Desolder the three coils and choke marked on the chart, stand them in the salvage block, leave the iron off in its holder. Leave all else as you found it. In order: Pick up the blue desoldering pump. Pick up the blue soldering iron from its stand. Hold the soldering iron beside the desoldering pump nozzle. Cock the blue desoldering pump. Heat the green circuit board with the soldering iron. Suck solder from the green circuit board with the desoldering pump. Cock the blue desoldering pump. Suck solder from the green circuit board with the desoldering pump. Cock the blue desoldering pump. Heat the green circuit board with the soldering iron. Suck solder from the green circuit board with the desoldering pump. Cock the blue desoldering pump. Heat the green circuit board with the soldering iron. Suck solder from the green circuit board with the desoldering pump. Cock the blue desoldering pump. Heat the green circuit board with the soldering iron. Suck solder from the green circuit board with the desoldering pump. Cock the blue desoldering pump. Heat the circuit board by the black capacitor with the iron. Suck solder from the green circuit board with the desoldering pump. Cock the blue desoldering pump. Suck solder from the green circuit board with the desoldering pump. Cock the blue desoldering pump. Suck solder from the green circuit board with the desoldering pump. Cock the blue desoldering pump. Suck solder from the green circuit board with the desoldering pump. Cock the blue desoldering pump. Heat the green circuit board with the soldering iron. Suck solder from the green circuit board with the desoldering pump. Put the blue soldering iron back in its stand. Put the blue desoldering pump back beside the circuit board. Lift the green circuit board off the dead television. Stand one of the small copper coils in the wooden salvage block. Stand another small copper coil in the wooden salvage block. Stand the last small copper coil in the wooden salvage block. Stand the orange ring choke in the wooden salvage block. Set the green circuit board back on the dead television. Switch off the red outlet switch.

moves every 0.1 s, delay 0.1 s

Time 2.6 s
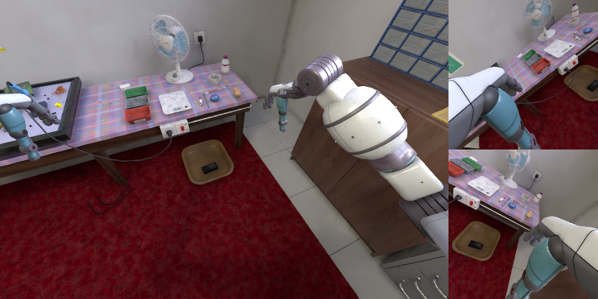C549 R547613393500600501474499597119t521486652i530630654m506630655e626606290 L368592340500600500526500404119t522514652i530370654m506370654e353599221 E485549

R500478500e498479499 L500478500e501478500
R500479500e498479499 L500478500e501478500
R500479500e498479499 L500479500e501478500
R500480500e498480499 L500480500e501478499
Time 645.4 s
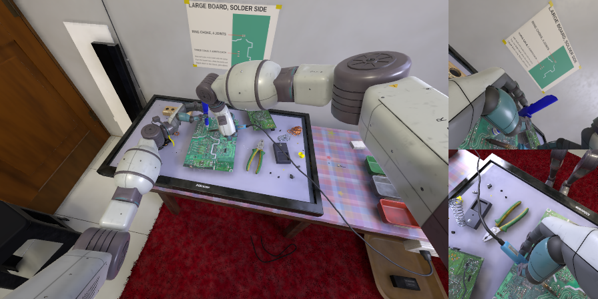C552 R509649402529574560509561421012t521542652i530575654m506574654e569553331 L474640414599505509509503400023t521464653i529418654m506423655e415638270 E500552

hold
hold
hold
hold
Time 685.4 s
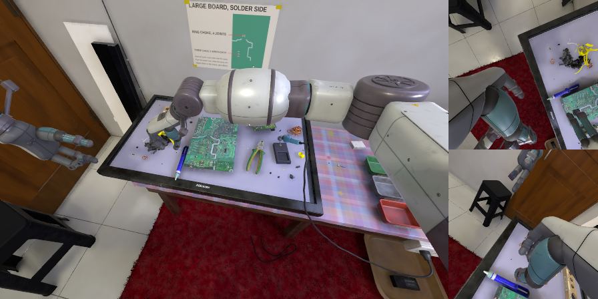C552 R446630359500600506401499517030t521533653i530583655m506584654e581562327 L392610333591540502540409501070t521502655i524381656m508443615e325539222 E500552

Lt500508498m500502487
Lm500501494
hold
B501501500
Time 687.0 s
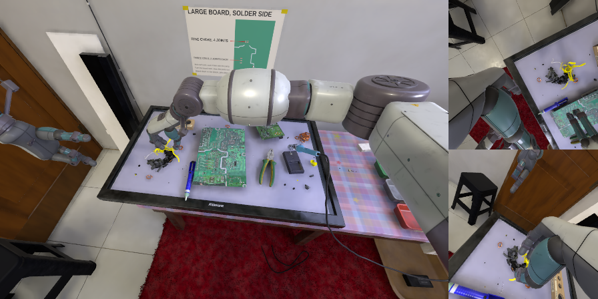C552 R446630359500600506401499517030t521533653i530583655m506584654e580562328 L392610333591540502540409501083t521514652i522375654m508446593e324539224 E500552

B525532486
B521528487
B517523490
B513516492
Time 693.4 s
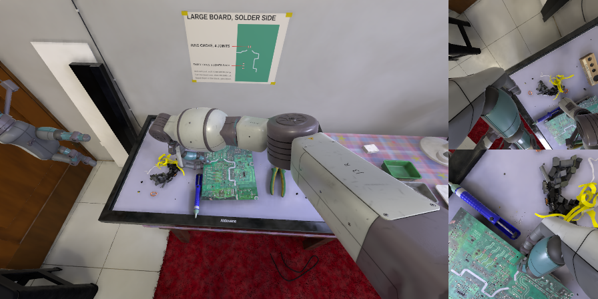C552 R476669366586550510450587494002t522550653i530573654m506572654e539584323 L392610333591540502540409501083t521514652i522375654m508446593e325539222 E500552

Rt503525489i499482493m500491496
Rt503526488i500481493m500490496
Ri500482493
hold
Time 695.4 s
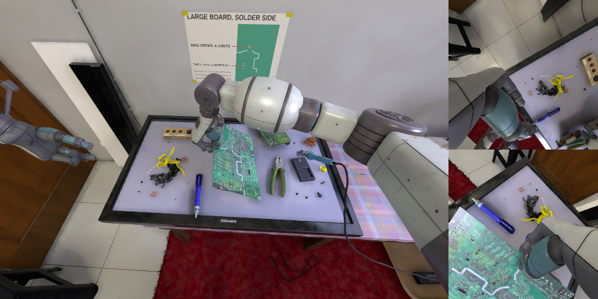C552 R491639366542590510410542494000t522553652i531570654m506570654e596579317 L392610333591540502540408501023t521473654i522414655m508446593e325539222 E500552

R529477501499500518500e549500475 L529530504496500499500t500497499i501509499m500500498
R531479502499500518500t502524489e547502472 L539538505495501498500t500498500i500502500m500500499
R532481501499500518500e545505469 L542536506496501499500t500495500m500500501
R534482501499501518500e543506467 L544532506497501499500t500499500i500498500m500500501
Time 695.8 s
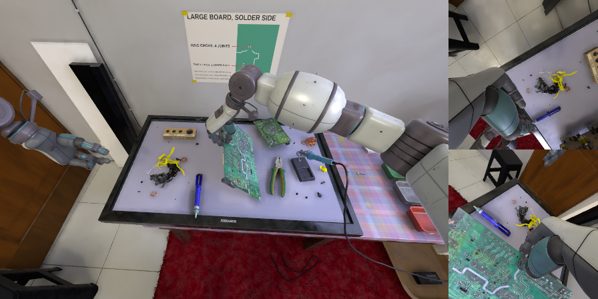C552 R501631366521597510403522493000t522553652i531570654m506570654e610579309 L402620334592539500539408504017t521470653i523420654m509446592e327553227 E500552

R535484500499501518500e540506465 L546530506497501500500t501495499i501505499m500500499
R536486501500500519500e537506464 L547526507497501500500t500498500i500499500m500499500
R536488501500500519500 L549525507497501500500m500500501
R537491501499500518500 L550522507m500500501
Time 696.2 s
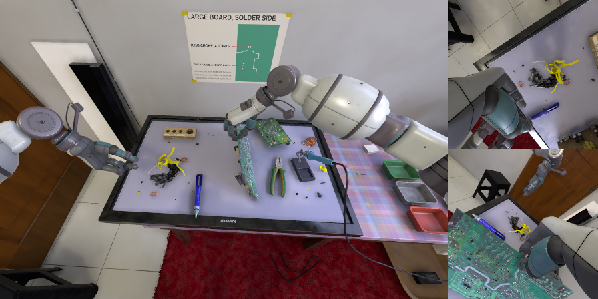C552 R515624367493599510400494493000t522553652i531569653m506570653e630582292 L422633337592538496538408508013t522466653i523420654m509445592e335577238 E500552

R537493501499500518500 L551520506498501501500i500499500
R537494501499500518500 L551516507
R536496501500501517500 L552514507
R536498501500501516500e515510472 L553511506500500501500
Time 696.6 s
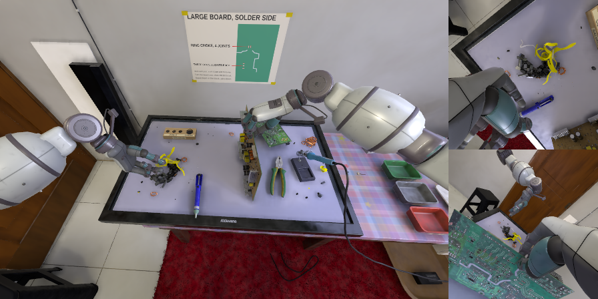C552 R529622367469595509405469493000t522553652i531569653m506570653e639587278 L443641340592538494539408510014t522466653i523418655m509446593e345592249 E500552

R534501500500500516500e511511475 L553509506
R534502500499500516500e508512477 L554506506
R532502500499500516500e504514480 L554504505501500501500
R530503500500500516500e502514483 L554501505
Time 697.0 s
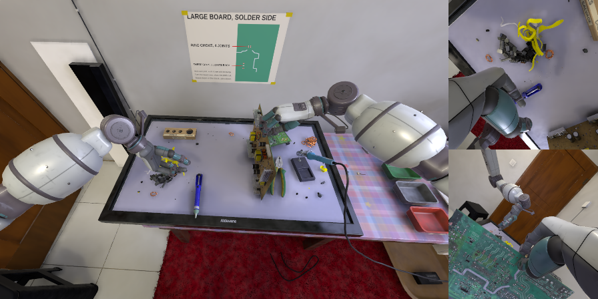C552 R540622367451587509413452493000t522552652i531569653m506570653e642590270 L462644342592539494540409510014t522466653i523418655m509446593e353600257 E500552

R529503500500500515500e499514486 L554498504501500501500
R527505500499500514500e498514488 L555495504502500500500
R526505500499500513500e496514491 L555493503502500500500
R523507499500500513500e494515493 L554492501502499501500
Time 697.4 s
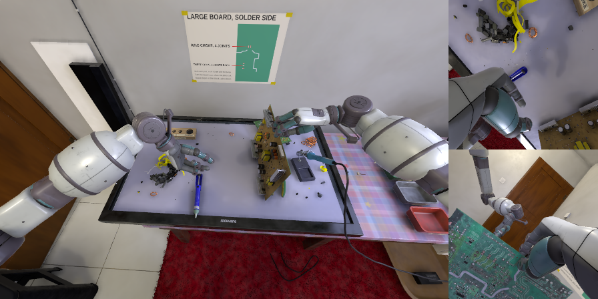C552 R551624367434575508425435494000t522552652i531569654m506570654e642596264 L483644345591540494541409508014t522466653i523418655m509446593e366608268 E500552

R522507500500500512500e490519494 L553489501503499501500
R520508500500500511500e485524495 L553488500503499500500
R517507500500500510500e483525496 L552486500503499500500
R510505499500499507500e488517498 L552483499503499500500
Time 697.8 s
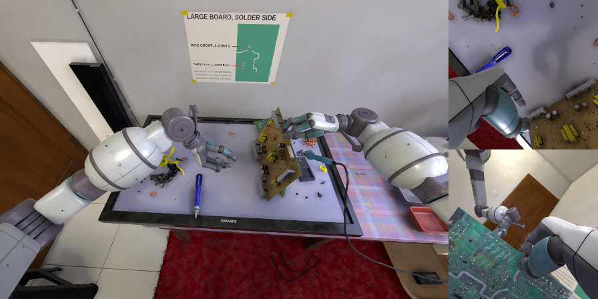C552 R561627368422562508438422494000t522552652i531569654m506570654e637605260 L508639345591541497541409505014t522466653i523418655m509446593e384615281 E500552

L551481498504498500500
L550480497504498499500e537503523
L546479496504498499500
L530486497
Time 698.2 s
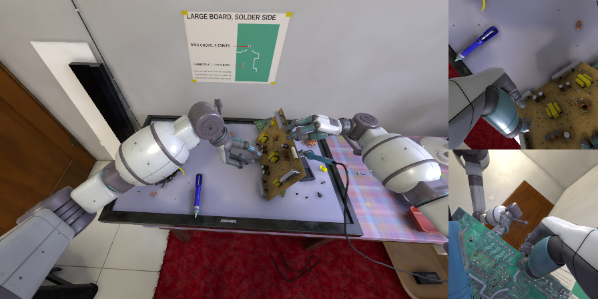C552 R562628368420559508441420493000t522552652i531569654m506570654e636607260 L528632345591541501541409502014t522466653i523418655m509446593e399616290 E500552

Rt501524489m501489494 L512494498
hold
hold
hold
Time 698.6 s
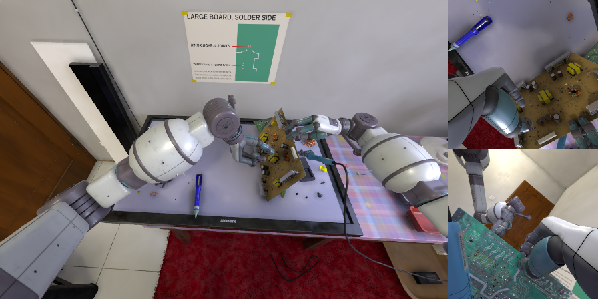C552 R562628368420559508440420493000t522552652i531569654m506570654e636607260 L534629345591541502541409501014t522466653i523418655m509446593e402616291 E500552

hold
L509504500500500499500t500499500
L517507501500499498500t500497500i500501500m500500499
L522510501500499498500t500492499i500506499m500500497
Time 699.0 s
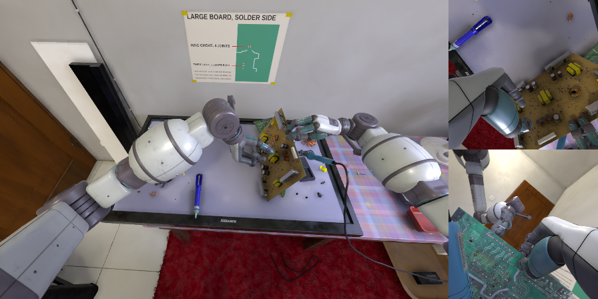C552 R562628368420559508440420493000t522552652i531569654m506570654e636607260 L536630345592540502540408501013t522466653i523418655m509446593e404618291 E500552

L522509501501499498500t500499500i500499500m499500500
L521510500501499498500t500502500i500499500m500500501
L520509500500499498500
L513505500500499499500
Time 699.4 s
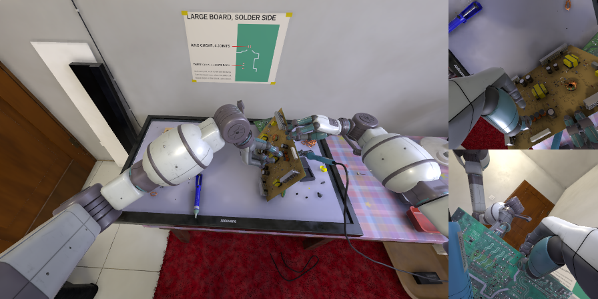C552 R562628367420559507440420493000t522552652i531569654m506570654e636607260 L545634345593537503537407501011t522464653i524419654m508446593e411621291 E500552

hold
L500500500
Le497498501
hold
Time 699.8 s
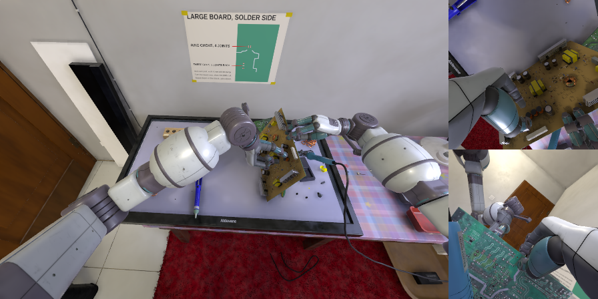C552 R562628367420559508440420493000t522552652i531569654m506570654e636607260 L547635345593537504537407501012t521464653i524419654m509446593e412621291 E500552

hold
L505502499
L511504499
L514505500500500501500
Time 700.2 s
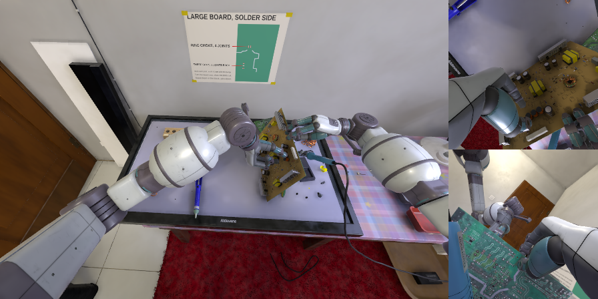C552 R562628367420559508440420493000t522552652i531569654m506570654e636607260 L547635345593537504537407501012t521464653i524419654m509446593e412621292 E500552

L513504500
L508502500
hold
hold
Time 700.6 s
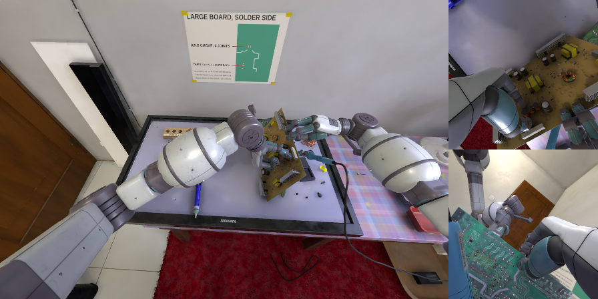C552 R562628367420559507440420493000t522552652i531569654m506570654e636607260 L552637345593538504538407501012t521464653i524419654m509446593e417622293 E500552

hold
hold
Lt500497500i500501500
Lt500495500i500503500
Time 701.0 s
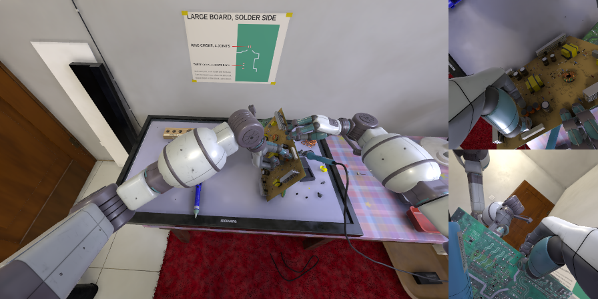C552 R562628367420559508440420493000t522552652i531569654m506570654e636607260 L552637345593538504538407501012t521464653i524419654m509446593e417622293 E500552

hold
Lt500496500i500503500
Lt500496500i500503500
Lt500496500i500503500
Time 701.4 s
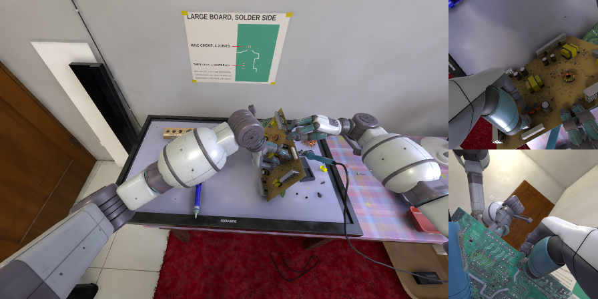C552 R562628367420559508440420493000t522552652i531569654m506570654e636607260 L552637345593538504538407501005t522459653i524422654m509446593e417622293 E500552

Lt499501500i500503501
Li500503500
Lt500503500i501505500
Li501506500
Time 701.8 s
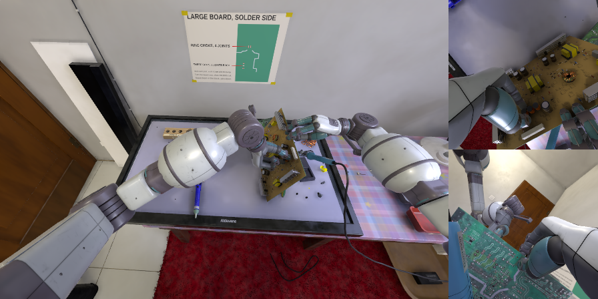C552 R562628367420559508440420493000t522552652i531569654m506570654e636607260 L552637345593538504538407501003t521459653i524426655m509446593e417622293 E500552

Rt501523490m501488493
Lt500497499i500502499
Lt500494499i500502499m500500497
Lt500493499i500503499m500501496
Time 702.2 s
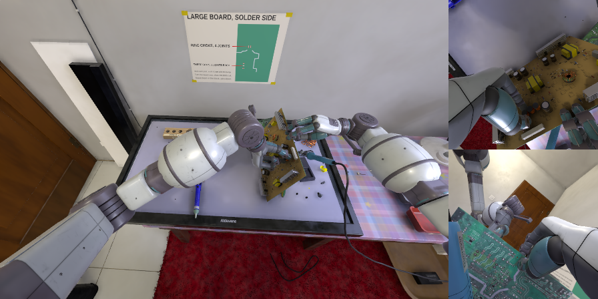C552 R562628367420559507440420493000t522552652i531569654m507570654e636607260 L552637345593538504538407501002t521460653i524429655m509446593e417622292 E500552

Lt501495499m500500496
Lm500500496
hold
hold
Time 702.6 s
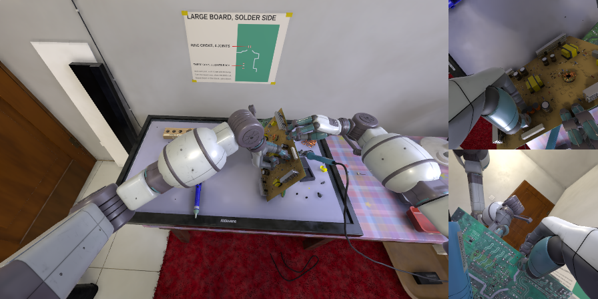C552 R562628367420559507440420493000t522552652i531569654m507570654e636607260 L552637345593538504538407501001t522458653i524428655m509446587e417622292 E500552

Lt500494498i501508497m500500498
Lt500492498i502509497m500500496
L498499500
L495498500m500500496
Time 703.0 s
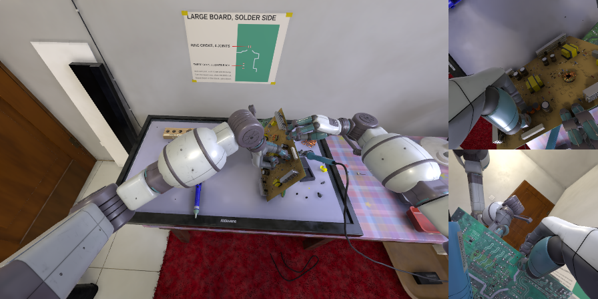C552 R562628367420559507440420493000t522552652i531569654m507570654e636607260 L552637345593538504538407501000t521458653i525429655m509446584e416622292 E500552

L490495500i501509497
L485493499m500499497
L478491499e480495498
L475490498e478494497
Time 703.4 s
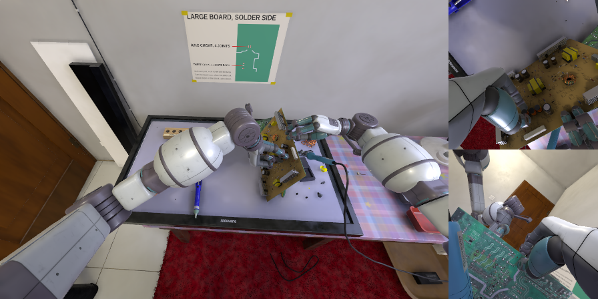C552 R562628367420559507440420493000t522552652i531569654m507570654e636607260 L549635345593538504538407501000t521458653i524429655m509445580e414621292 E500552

L482493499e484495498
L493497499500500500500
L500500500
hold
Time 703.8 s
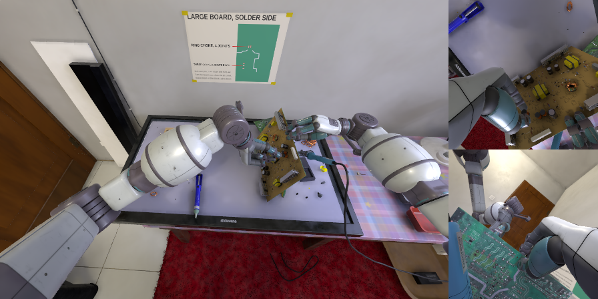C552 R562628367420559507440420493000t522552652i531569654m507570654e636607260 L542633345593538504538407501001t521458653i524429655m509445579e407620291 E500552

hold
L494502510505506500500
L488504520510513501500
L483505527512516501500
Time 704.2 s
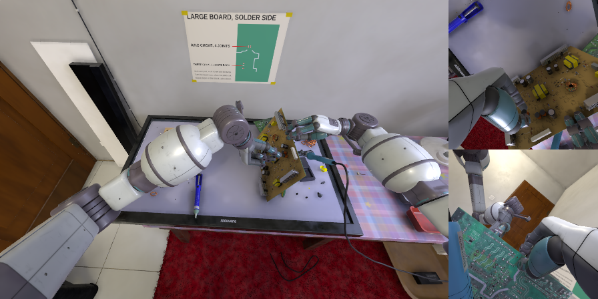C552 R562628368420559507440420493000t522552652i531569654m507570654e636607261 L541633347593538501538408495001t521458653i524429655m509445579e405618292 E500552

Rt502523490 L482504526512516501500
L481504525512515501500
L480504525513515501500
L478505525513515501500e484485505
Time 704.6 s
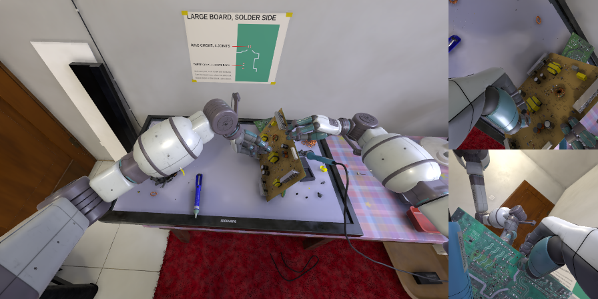C552 R562628367420559507440420493000t522552652i531569654m507570654e636607260 L534635357590540486536411472001t521458653i524429655m509445579e400613294 E500552

L477505524513515502500
L476505523513515502500
L476504523513515502500
L475505523512515502500
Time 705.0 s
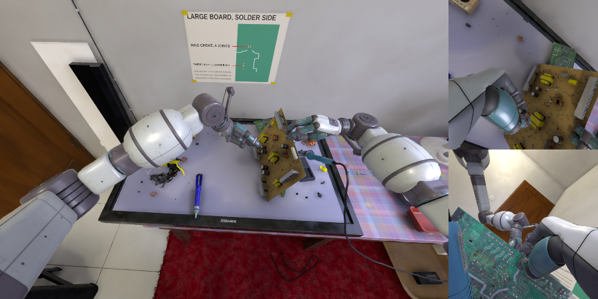C552 R562628367420559507440420493000t522552652i531569654m507570654e636607260 L524638366585546475529419449001t521458653i524429655m509445579e394607296 E500552

L473504523513515502500
L472505522513515503500
L471505521513514503500
L470504522513514503500e487487501
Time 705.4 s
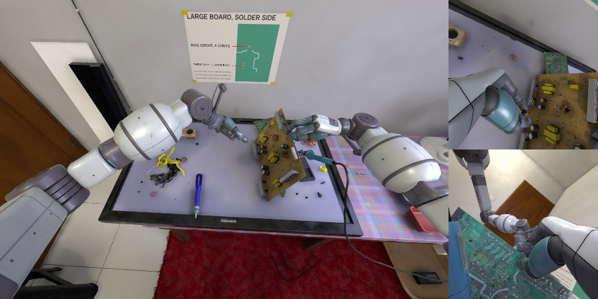C552 R562628367420559507440420493000t522552652i531569654m507570654e636607260 L514640373578553467520429433001t521458653i524429655m509445579e391604296 E500552

L469504521513514503500
L468504521513515504500
L468507519513515504500
L467505520513514504500
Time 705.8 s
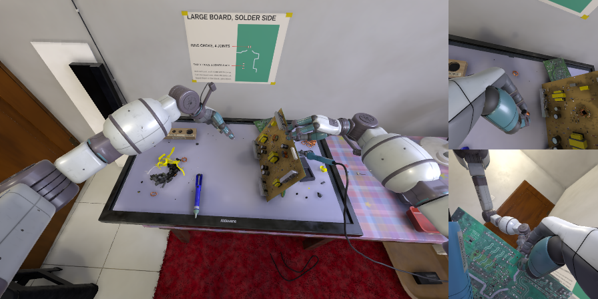C552 R562628368420559508440420493000t522552652i531569654m507570654e636607260 L501642382568563462507443418001t521458653i524429655m509445579e386600297 E500552

L465505520513514504500
L464504520513514505500
L464504519513514505500e489489500
L463504518513514505500
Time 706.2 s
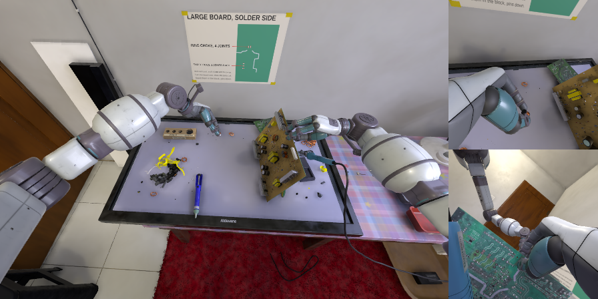C552 R562628367420559507440420493000t522552652i531569654m507570654e636607260 L485645391554575461490460409001t521458653i524429655m509445579e382595296 E500552

L461504518513514506500
L461505518513514506500
L461504518513513506500
L460504517512513507500
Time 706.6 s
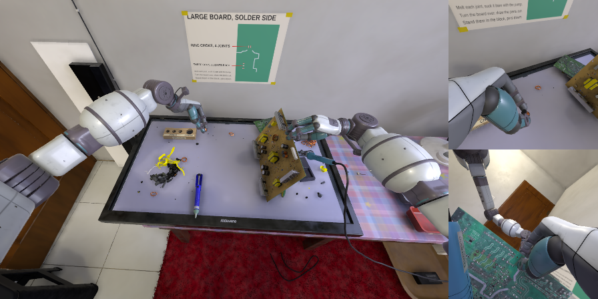C552 R562628367420559508440420493000t522552652i531569654m507570654e636607260 L469647398540585466474475407001t521458653i524429655m509445579e378592295 E500552

L459503517512514507500
L459503517513514507500e491491499
L457504517513513507500e490491498
L456503516513513508500
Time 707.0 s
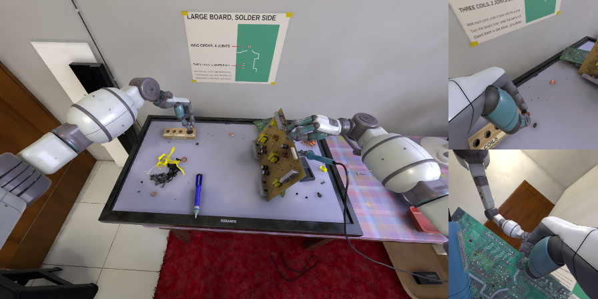C552 R562628367420559507440420493000t522552652i531569654m507570654e636607260 L452649406526593475458488410001t521458653i524429655m509445579e374589294 E500552

L456502516512513508500
L457502515512513509500
L456502515512513509500
Rt502522491m500487493 L455501514512513510500
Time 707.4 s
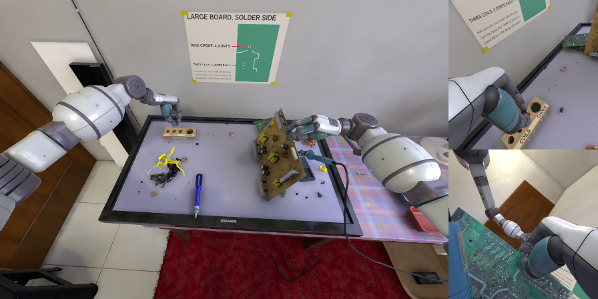C552 R562628367420559507440420493000t522552652i531569654m507570654e636607260 L434651413511599488443497418001t521458653i524429655m509445579e372587293 E500552

L457502512511512509500e492493497
L472509508507508506500
L489517503
L501522500
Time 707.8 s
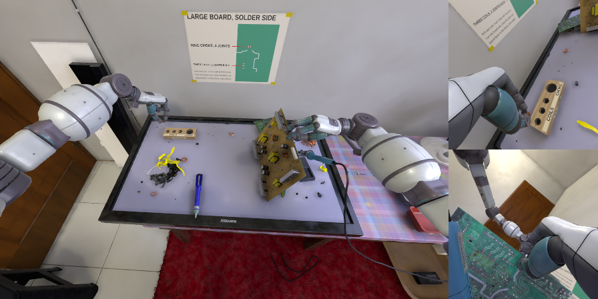C552 R562628368420559508440420493000t522552652i531569654m507570654e636607261 L419653417501600500432500427001t521458653i524429655m509445579e371587293 E500552

L501520500
L501513500
L500505500501500501500
hold
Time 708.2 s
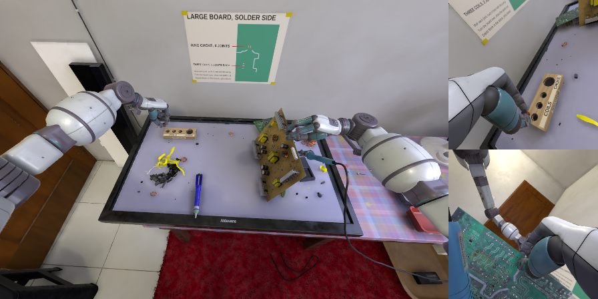C552 R562628367420559507440420493000t522552652i531569654m507570654e636607260 L419660417500600499432500427001t521458653i524429655m509445579e372589293 E500552

hold
hold
L502509501
L503517501
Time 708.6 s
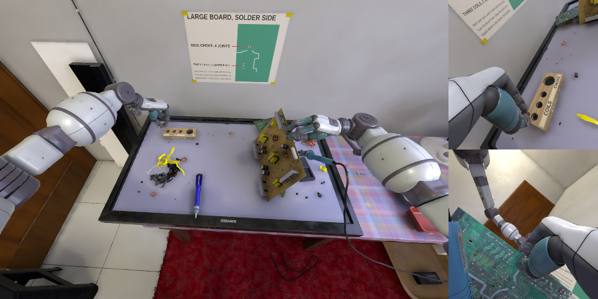C552 R562628367420559507440420493000t522552652i531569654m507570654e636607260 L419660417499600500432500427001t521458653i524429655m509445579e372590293 E500552

L504521501
L503516501500500499500
L503511501
L501508500
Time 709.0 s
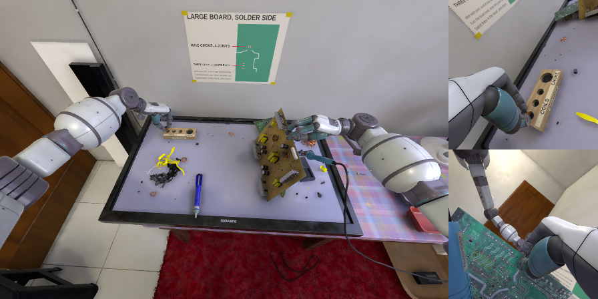C552 R562628367420559507440420493000t522552652i531569654m507570654e636607260 L421667418500600500432500427001t521458653i524429655m509445579e376593293 E500552

L500506500
L499505500
hold
hold
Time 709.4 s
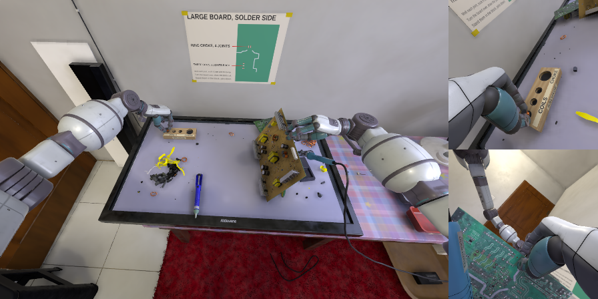C552 R562628368420559508440420493000t522552652i531569654m507570654e636607261 L421669418500600500432500427001t521458653i524430655m509445579e376593294 E500552

L500503499
hold
hold
Lt501496499i501504499
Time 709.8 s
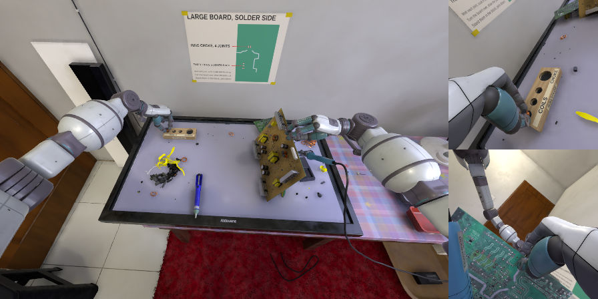C552 R562628368420559508440420493000t522552652i531569654m507570654e636607261 L421669418500600500432500427001t521458653i524430655m509445579e376594294 E500552

Lt500501500i500501500
Li500499500
hold
Lt500501500i500498500
